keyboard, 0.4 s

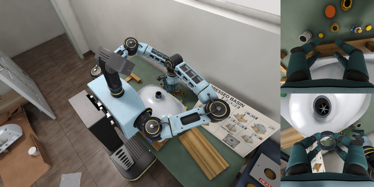R 140 724 555, 1 100 1, -18 -1 98, 28, tips 20 -21 130, 19 23 131, -19 23 131, -19 -23 131. L 168 880 696, -2 100 0, 54 1 -84, 36, tips 19 26 131, 19 -26 131, -19 -26 131, -19 26 131. Base. Camera 1013, -6 81 58, 100 7 0

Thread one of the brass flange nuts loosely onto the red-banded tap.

R> a46 f1 s15 q12 x15 L> d14 f54 s11 e1
